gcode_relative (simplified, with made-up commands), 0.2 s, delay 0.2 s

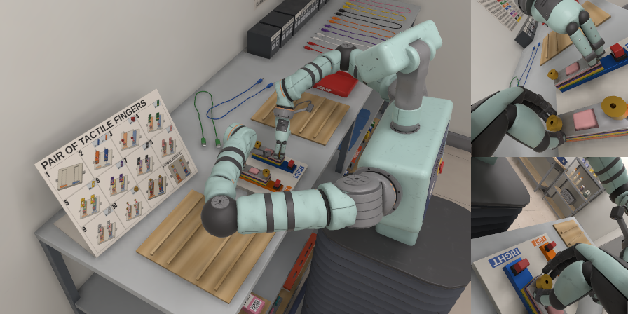R 386 -49 919, 1 -1 -100, -24 97 -1, 26, tips 12 21 104, 18 58 105, 3 59 106. L 470 58 918, -1 2 -100, -49 87 2, 25, tips 13 -21 104, 18 -59 105, 3 -59 105. Base. Camera 11 926 1847, 36 -64 -68, -87 -50 1

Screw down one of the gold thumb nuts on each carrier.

T1 G91 G1 X1.6 Y-0.1 Z0.3 A0.2 B-0.2 C17.1 S26.3
T2 G91 G1 X1.0 Y0.0 Z0.2 A-0.1 B-0.4 C17.2 S26.1
